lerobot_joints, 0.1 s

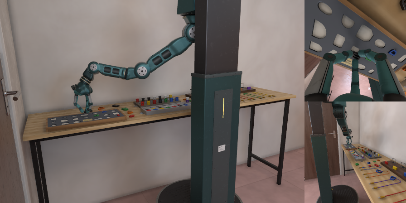R joints -65 50 53 14 -65 157, 316 566 66, 0 0 -100, -7 -100 0, 19, tips 0 -16 152, 16 9 152, -16 9 152. Torso joints 615. Base. Camera -1042 831 426, 87 -44 -24, -46 -89 -3
{"j1.pos": -65.1, "j2.pos": 49.7, "j3.pos": 52.7, "j4.pos": 14.4, "j5.pos": -65.0, "j6.pos": 157.4, "grip.pos": 13, "thumb_x.pos": 0.0, "thumb_y.pos": -16.4, "thumb_z.pos": 151.9, "index_x.pos": 16.1, "index_y.pos": 9.3, "index_z.pos": 152.2, "middle_x.pos": -15.6, "middle_y.pos": 9.0, "middle_z.pos": 152.4, "t1.pos": 615.0, "forward.pos": 0.0, "left.pos": 0.0, "turn_left.pos": 0.0}

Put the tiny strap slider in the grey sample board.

{"j1.pos": -65.0, "j2.pos": 49.5, "j3.pos": 52.8, "j4.pos": 14.6, "j5.pos": -64.8, "j6.pos": 157.2, "grip.pos": 11, "thumb_x.pos": 0.0, "thumb_y.pos": -15.9, "thumb_z.pos": 151.6, "index_x.pos": 14.4, "index_y.pos": 8.5, "index_z.pos": 151.7, "middle_x.pos": -13.8, "middle_y.pos": 8.1, "middle_z.pos": 151.6, "t1.pos": 615.0, "forward.pos": 0.1, "left.pos": 0.0, "turn_left.pos": 0.0}
